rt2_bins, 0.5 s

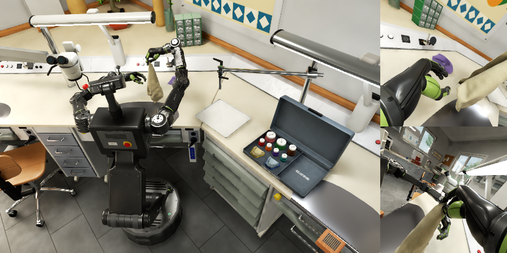R 523 -77 330, -27 54 -80, -13 80 58, 0, tips 13 59 117, 23 51 123, 4 42 118, -10 43 56, -22 42 51. L 573 9 151, -29 -86 -42, -95 32 0, 26, tips 15 -27 124, 24 -68 125, 6 -69 125, -10 -40 66, -22 -39 59. Base. Camera -938 -536 1235, 69 10 -71, 8 -99 -6

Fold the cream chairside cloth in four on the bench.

0 128 128 128 128 128 128 255 128 128 128 128 128 128 128 128 128 128 128 128 128 128 128 128 125 128 128 129 126 184 128 130 129 128 126 129 128 127 129 128 128 129 128 128 129 128 128 128
